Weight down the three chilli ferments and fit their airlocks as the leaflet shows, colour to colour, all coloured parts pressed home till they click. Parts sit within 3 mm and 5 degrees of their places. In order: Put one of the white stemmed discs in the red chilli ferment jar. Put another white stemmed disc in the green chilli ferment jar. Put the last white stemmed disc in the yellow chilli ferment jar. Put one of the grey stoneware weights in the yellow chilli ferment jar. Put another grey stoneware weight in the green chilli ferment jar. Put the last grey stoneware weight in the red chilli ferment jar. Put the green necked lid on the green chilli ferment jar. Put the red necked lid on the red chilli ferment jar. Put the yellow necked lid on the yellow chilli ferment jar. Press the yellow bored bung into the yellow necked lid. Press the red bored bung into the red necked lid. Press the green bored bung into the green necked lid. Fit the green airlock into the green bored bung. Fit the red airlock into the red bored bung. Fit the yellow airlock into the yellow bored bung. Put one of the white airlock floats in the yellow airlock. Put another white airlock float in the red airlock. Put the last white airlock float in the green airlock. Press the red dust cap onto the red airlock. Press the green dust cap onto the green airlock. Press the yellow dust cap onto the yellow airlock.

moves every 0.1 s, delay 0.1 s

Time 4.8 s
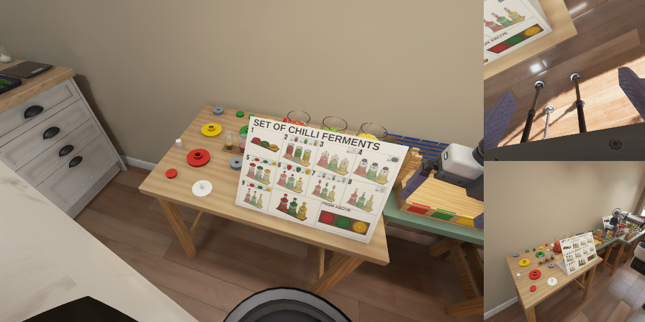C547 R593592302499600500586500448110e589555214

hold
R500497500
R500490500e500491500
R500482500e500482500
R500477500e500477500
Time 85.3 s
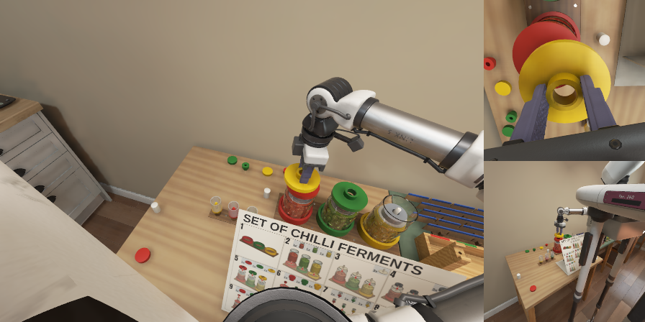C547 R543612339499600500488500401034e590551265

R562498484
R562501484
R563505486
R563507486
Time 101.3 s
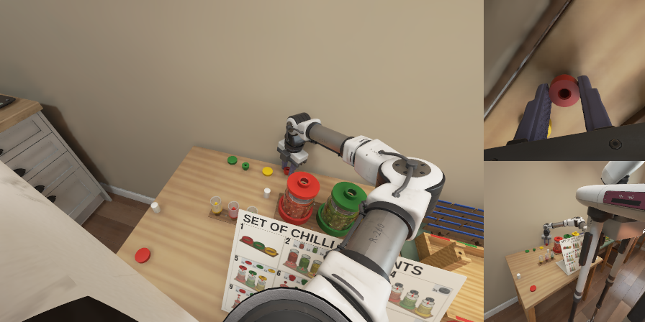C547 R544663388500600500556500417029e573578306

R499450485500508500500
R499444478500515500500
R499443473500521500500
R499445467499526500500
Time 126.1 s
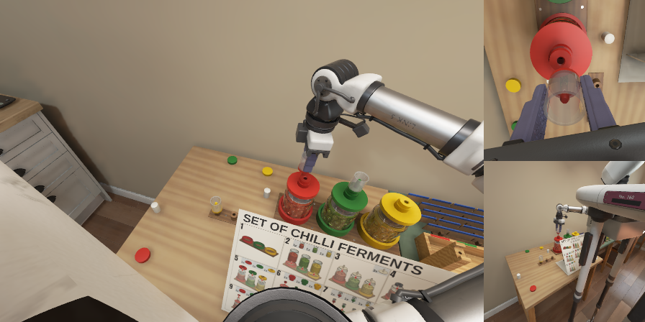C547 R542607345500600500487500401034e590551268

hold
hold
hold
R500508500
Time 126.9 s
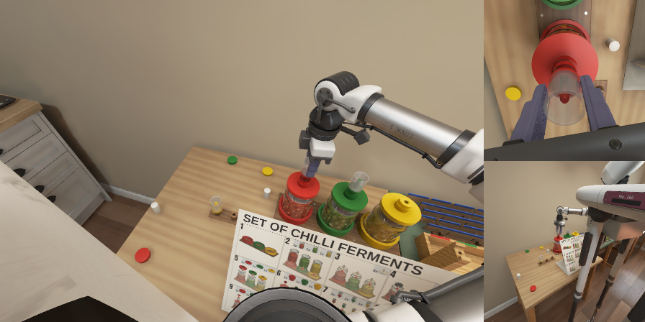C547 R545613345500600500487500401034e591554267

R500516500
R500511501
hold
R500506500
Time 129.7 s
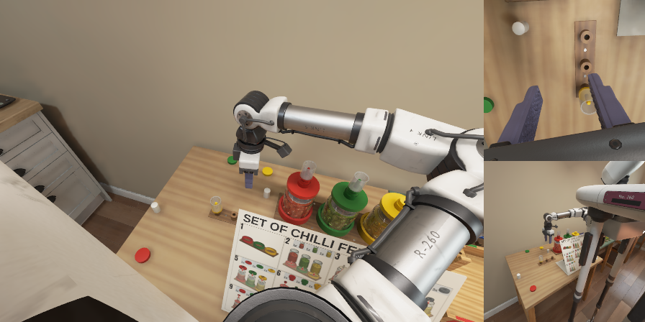C547 R501625346500600499486499401050e578554295

R449536495
R456534495
R467530495500500501500
R478524497
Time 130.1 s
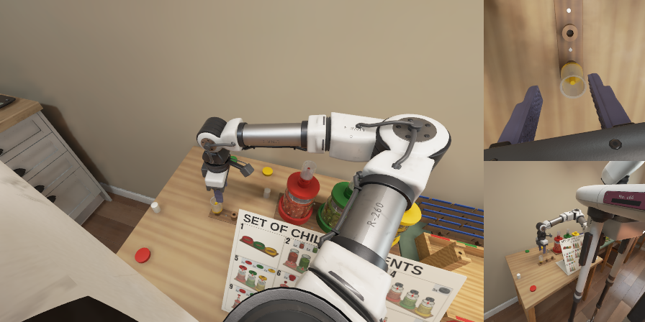C547 R481640344501600500485500401050e564560311

R489515498
R496506499
hold
R500500500
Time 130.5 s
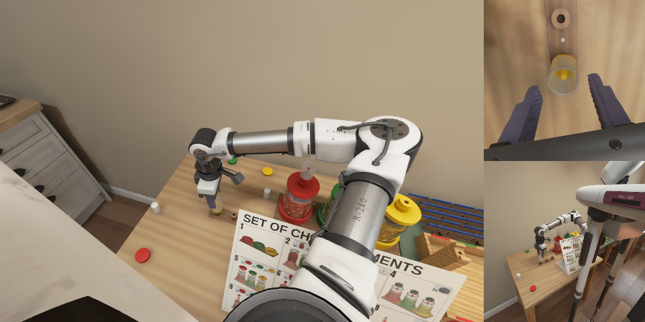C547 R476645343500600500485500401050e560563316

hold
R501504500
R502510500
R502517500
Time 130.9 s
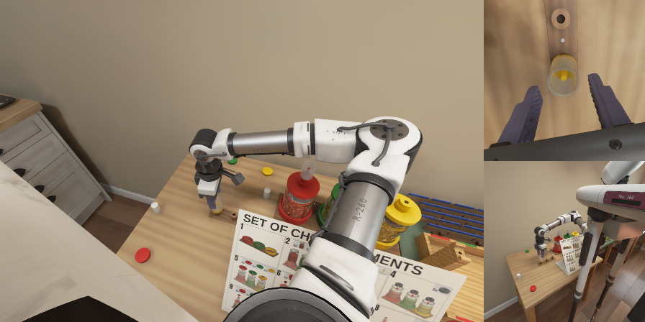C547 R477647343500600500485500401050e560564316

R501522500
R500521500
R500517500
R500511500500500500460
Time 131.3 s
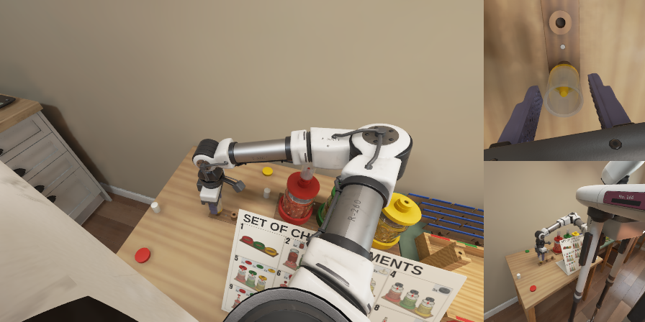C547 R477655343500600500485500401050e560568317

R500504501500500500460
R500500500500500500460
R500500500
R500500500500500500462
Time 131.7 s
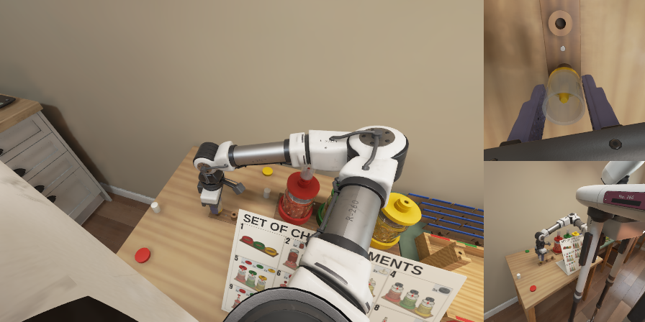C547 R477657343500600500485500401035e559570317

hold
R500494500
R500484500
R503478499
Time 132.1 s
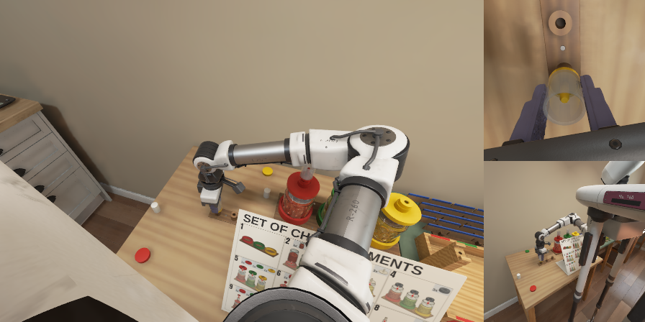C547 R477655343500600500485500401035e559569317

R507477498
R516476494
R529474490
R540472486
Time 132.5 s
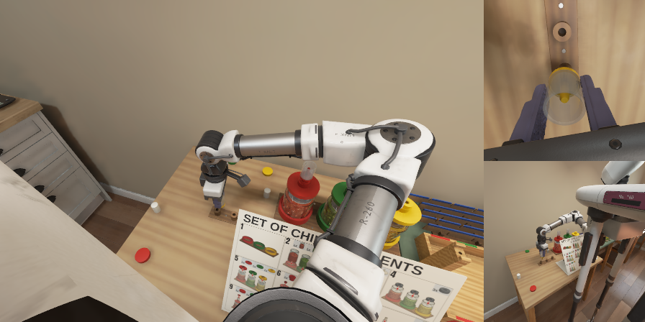C547 R482645341500600500485500401035e563563313

R547470484
R551469484e537485449
R552469484
R553470484
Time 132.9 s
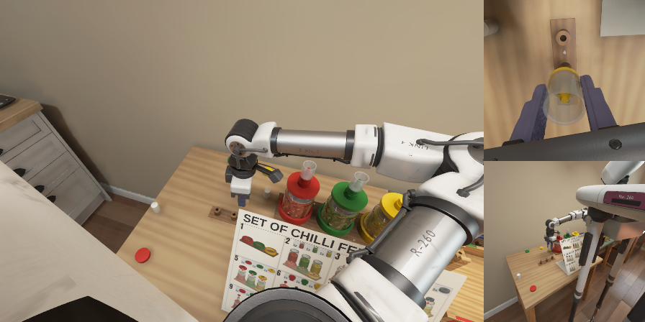C547 R502632335499600500485500401035e578556295

R553471485
R554472485
R555473486
R556474486499499499500
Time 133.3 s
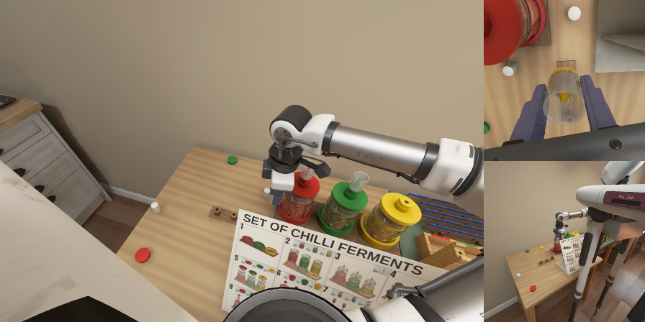C547 R524620328499600500485500401035e589551270

R556475487
R556476488
R557477490
R559480491
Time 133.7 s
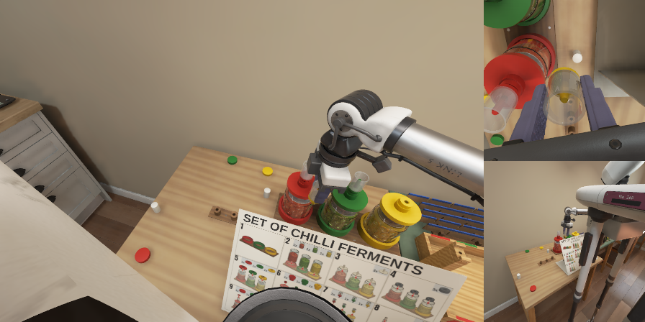C547 R548609323500600500486500401035e593551247

R560483493
R560486496
R561489499500499500500
R562495501
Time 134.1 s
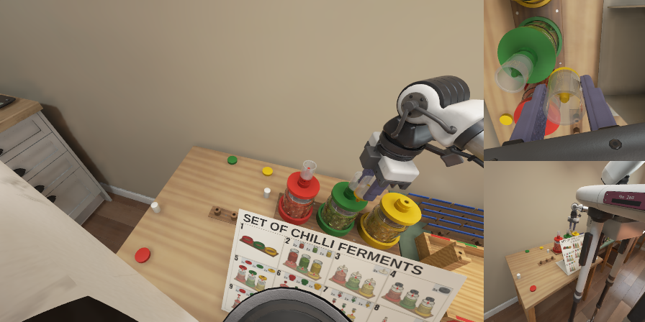C547 R573602320499600500486500401035e593553234

R562500504
R558505507
R549509509
R537512509
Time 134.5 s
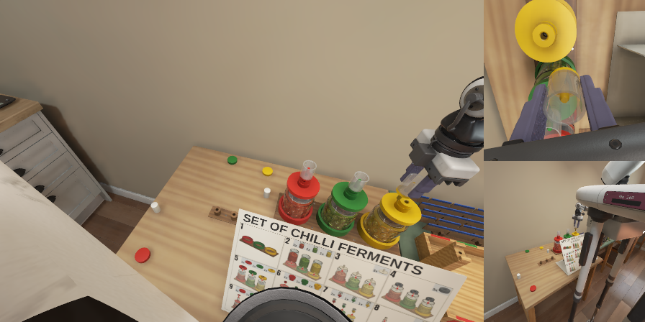C547 R595602322499600500487500401035e594557232

R524513508
R513510506
R505505503
hold
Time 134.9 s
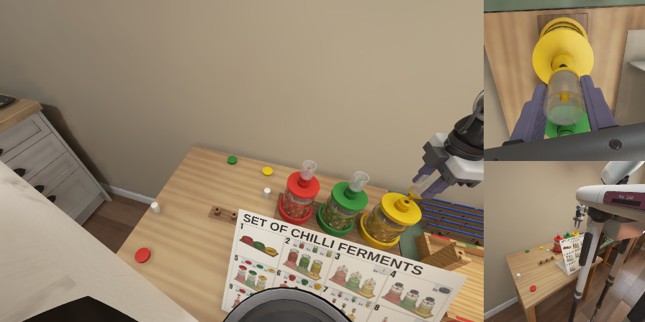C547 R607607324499600500487500401035e595560235

hold
hold
R499508501
R499516501
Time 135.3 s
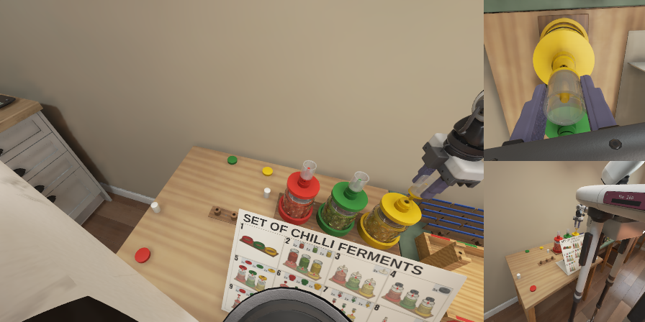C547 R607607325500600500487500401035e595560236

R499520501
R500520501
R500519500
R500516500
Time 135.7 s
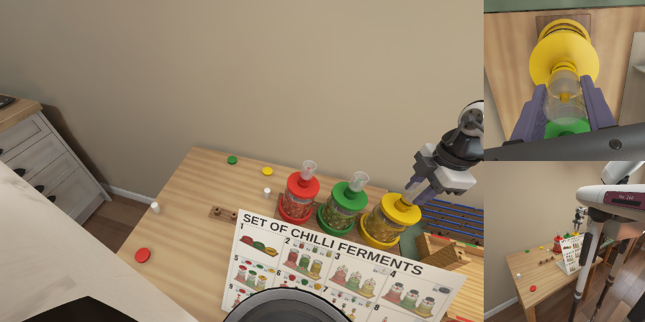C547 R607616325500600500487500401035e595563235

R500512500
R499511500500500500500
R499507500
R499502500
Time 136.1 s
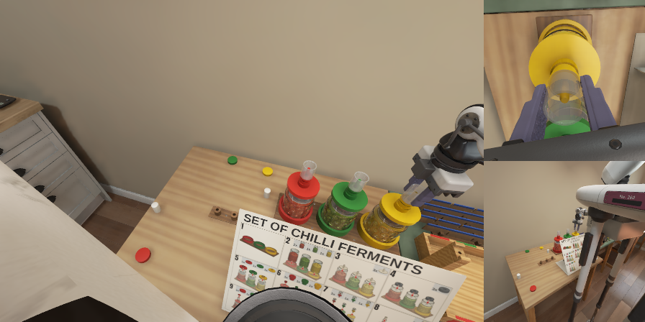C547 R607616325501600500487500401035e596564236

hold
R499501500
hold
hold
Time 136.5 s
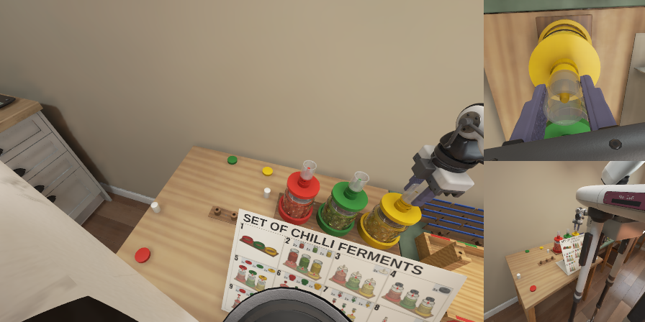C547 R607616325500600500487500401035e595564235

R499501500500500501515
hold
hold
R499501500500500500500
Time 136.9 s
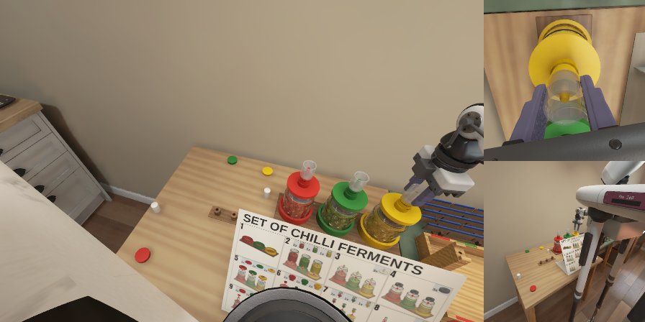C547 R607616325500600500487500401035e595564235

hold
hold
R500494500
R500484500
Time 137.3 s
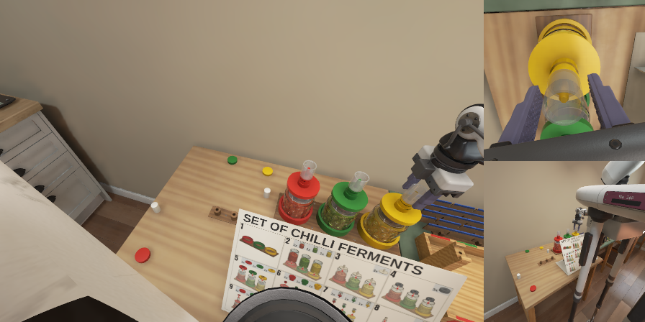C547 R607616325500600500487500401050e595564235

R499476500
R498475499
R490482496
R478491492500499500500
